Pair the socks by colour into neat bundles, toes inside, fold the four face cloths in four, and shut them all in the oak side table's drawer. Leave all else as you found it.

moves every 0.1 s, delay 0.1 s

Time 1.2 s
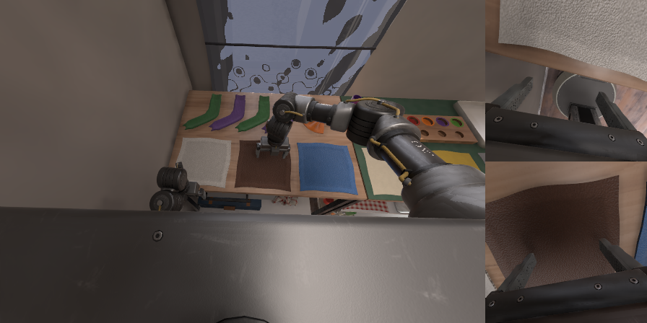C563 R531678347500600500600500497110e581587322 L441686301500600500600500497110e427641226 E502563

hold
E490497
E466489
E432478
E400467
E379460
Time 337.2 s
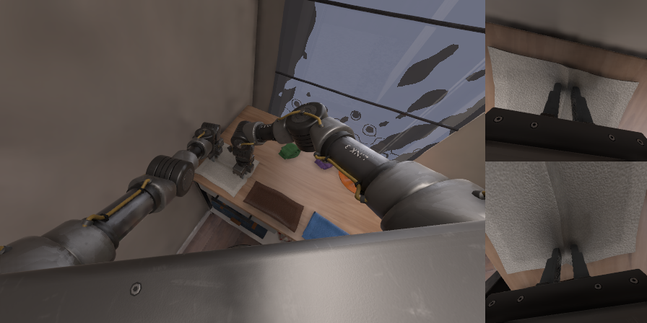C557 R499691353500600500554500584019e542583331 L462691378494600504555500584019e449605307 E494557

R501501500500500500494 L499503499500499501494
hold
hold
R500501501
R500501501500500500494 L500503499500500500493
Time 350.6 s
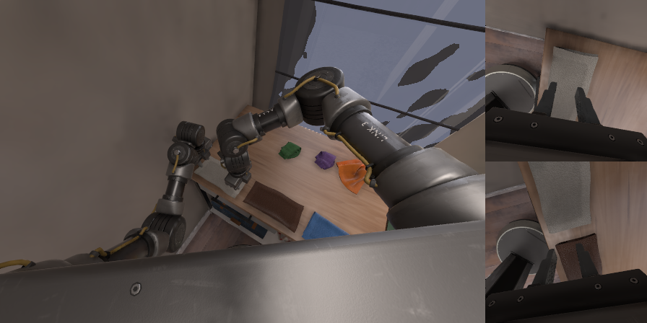C557 R497662328505600507553491584035e544564336 L456662355499599511554492583033e441632277 E494557

R500500500
hold
hold
hold
B499500499
B492500491
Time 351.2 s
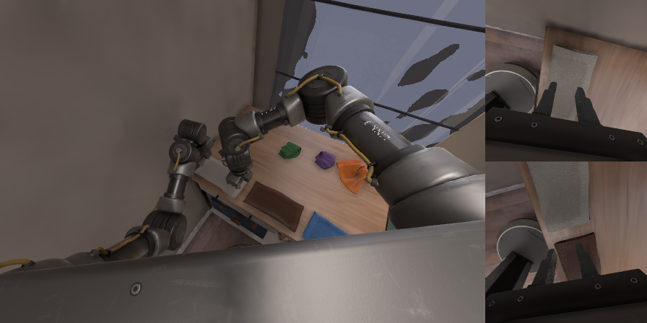C557 R497662329505600507553491584035e544564336 L456662355499599511554491583033e442632277 E494557

B480500476
R502499498 B465501458
L503496496 B454502443
R503498496501501501500 B445503433
L502498498 B443504431
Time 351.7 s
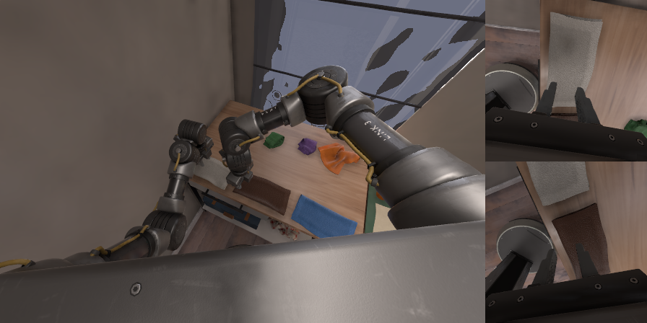C557 R497662329505600507554491584035e544564336 L456662355500599510554491583033e441632277 E494557

B445503435
B451503442
B461502455
B474501470
L499502502 B488501488
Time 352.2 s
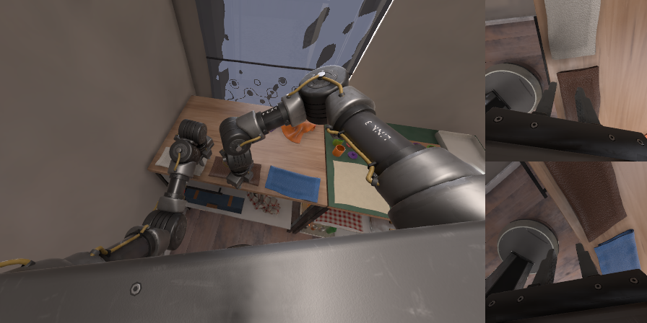C557 R497662329505600508554491584035e544564338 L456662356499599511554491583033e441632279 E494557

R498501503 L497502502
hold
hold
R500499498500499500500
hold
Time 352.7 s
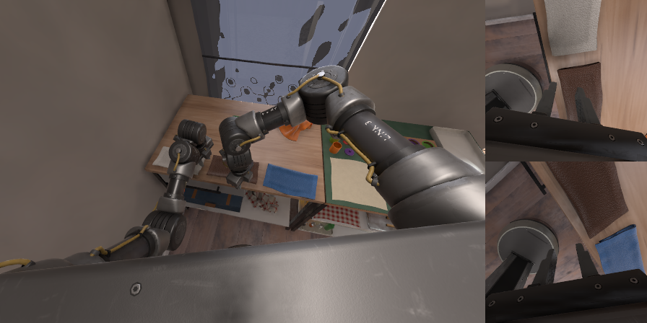C557 R497662329505600507554491584035e545564336 L456662355499599511554491583033e442632277 E494557

hold
R500501501
hold
hold
hold
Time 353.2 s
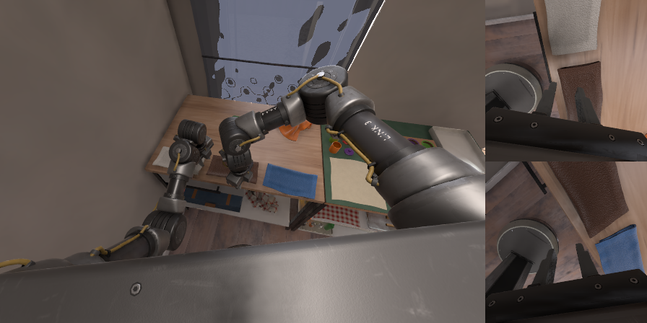C557 R497662329505600507553491584035e545564336 L456662355499599511554491583033e442632277 E494557

R503500500500502500500 L500499498501499499500 B500500500
R505500502500504500500 L498500496503498499503
R509500503500506501500 L497501493505497498500
R513500504500508501500 L496501490506497497500
R518501505500511501500 L495502487507496496500
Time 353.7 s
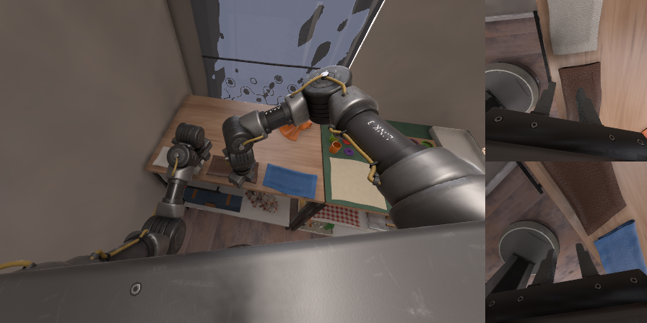C557 R501662330505600507560492580035e549564337 L455662352502599516551485585036e441635272 E494557

R520501506500513501500 L494504487509495495500
R521501506499514501500 L493506487509494495500
R521500506499514501500 L493507487509494495503
R521500506500514501500 L493508487510494495500
R521500506500514501500 L494509488510494495500
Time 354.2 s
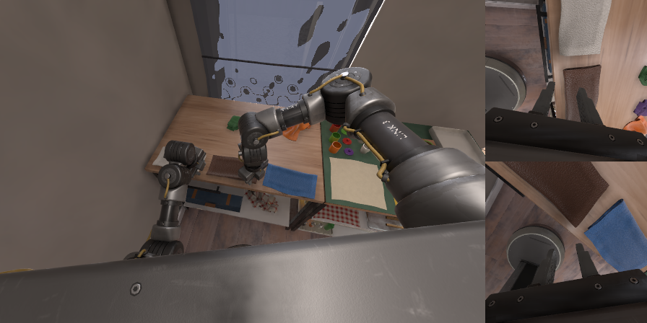C557 R511663333504600505578493563035e561565337 L452665346508594533541467585039e440640255 E494557

R521501506500514501500 L494510489510494495500
R522501507499514501503e521499499 L493511490510494495500
R521501507499513501500 L493512490510494496500
R520500506500512501500 L494512491509494496503
R513500503500508500500 L496508494
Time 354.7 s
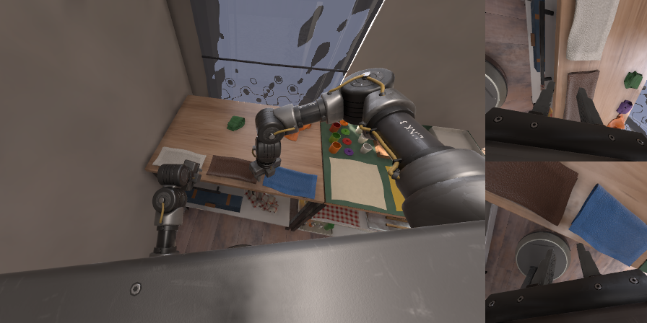C557 R522663336503600503590495543038e572566337 L448671341511586549528450582039e444643238 E494557

R505500501 Le499502494
R501500501500502500500 L499501500501499500500e491502499
R507501503500506500500 L495506498504497498500e496502489
R516500505500510501500 L494510494508496496500e506500479
R521501505500513501500 L494513492509495495500
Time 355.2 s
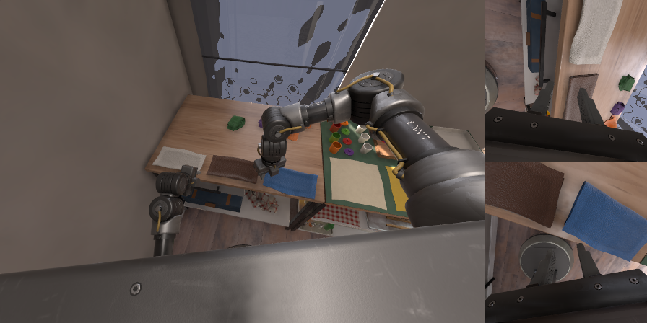C557 R527663337504600503594496533038e578565336 L447674339512582555522443579042e444643232 E494557

R522500506499514501500 L495514493510495495503
R521501506499514501500 L494517495511496496500
R521501507500514501500 L493519496512498497500
R520501506500513501500 L493522496512500497500
R521500506500514501500 L493525495512500498500
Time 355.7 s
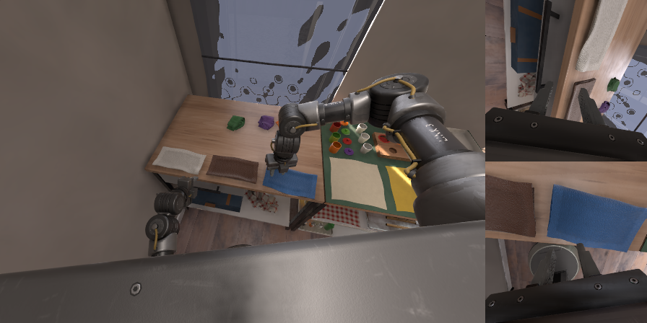C557 R537664340502600502600498509038e589566333 L444683337515569571514428568045e446642221 E494557

R521500506499514501500e517496495 L493528496512500498500
R521501507499514501500e519496494 L493532496512500498500
R521501508500513501500 L493535498512500497500
R520501506500513501500 L494536498512500497500
R517500506500512501500e518511490 L494532499511500498500
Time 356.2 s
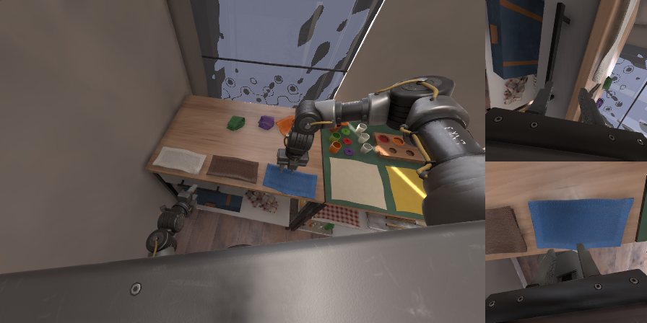C557 R548664344501600500599500485038e599565330 L440700335517552584510415551045e441643219 E494557

R515500505500510500500e518518488 L495527499509500499500
R512501503500508500500e514518489 L496520499507500499500
R508501502500505500500e509512492 L497514499505500499500
R504500501 L499507500
R501500501500501500500
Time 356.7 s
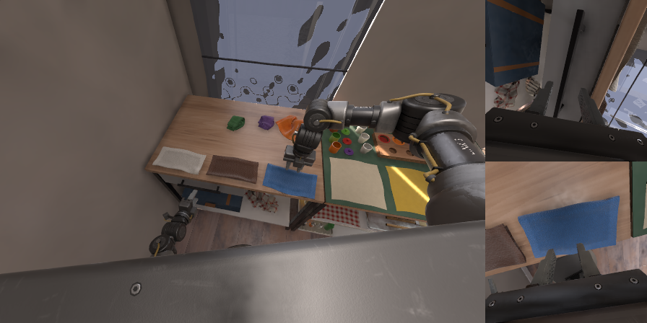C557 R553665345500600500596500473038e605572325 L438710335518542589509409541045e436643223 E494557

hold
hold
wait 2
L500501503500500500497
L501503506500500500496
L502506511
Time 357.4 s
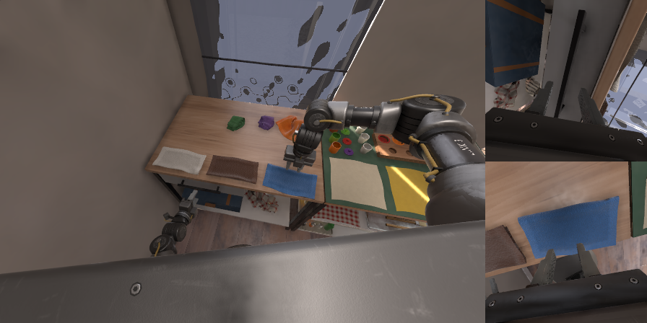C557 R553665346500600500596500472038e605572325 L439710336518542589509409541045e436643225 E494557

L502508515500500500497
L503509518
L503509518499500500497
L503509517
L503508516
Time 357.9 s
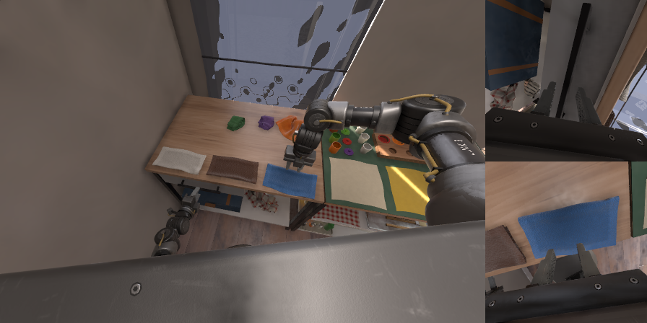C557 R553665346500600500596500472038e605572325 L440714343518542589509409542036e435644235 E494557

L502507513
L502504509
L501502504
hold
hold
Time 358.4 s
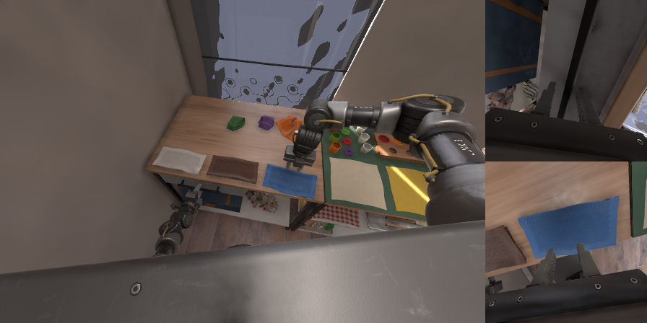C557 R553665346500600500596500472038e605572325 L441717348518543589509410542036e435643241 E494557

hold
hold
L500500500500500500482
hold
hold
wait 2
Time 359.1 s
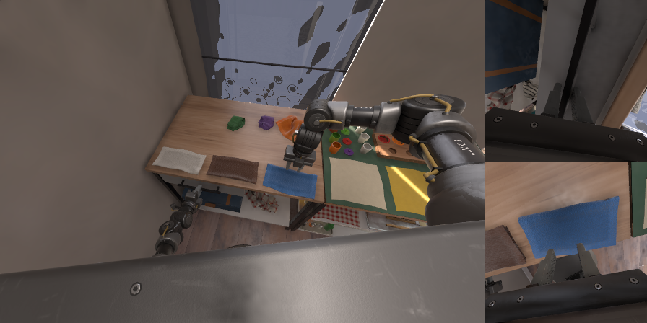C557 R553665346500600500596500472038e605572325 L441717348518542589509409542018e435643241 E494557

L500501500500500500482
hold
R500500500
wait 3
L499502497
L499502494
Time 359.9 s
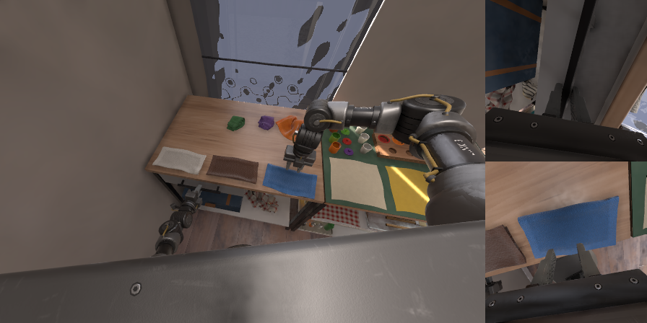C557 R553665346500600500596500472038e605572325 L441716349518542589508409541016e435643241 E494557

L498502490
L497502485
L496502479
L495502474
L495502471
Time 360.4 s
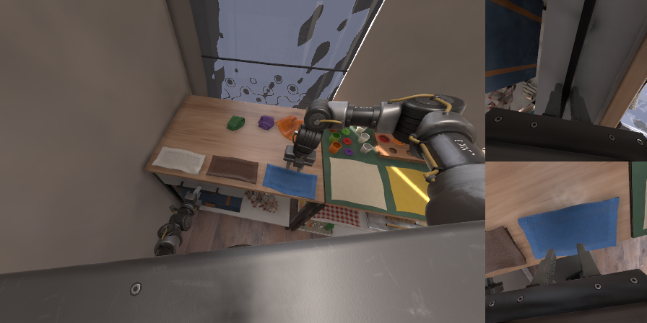C557 R553665345500600500596500472038e605572325 L440716343518542589508409541016e435644236 E494557

L494502473499500500500
L495502477
L496502479
L496502479
L495502478
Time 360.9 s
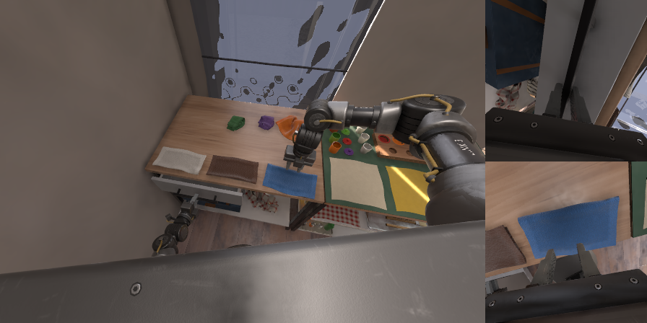C557 R553665345500600500596500472038e605572325 L438716333518542589508409541016e434644226 E494557

L495502478
L495502478
L495502478
L495502478
L495502478
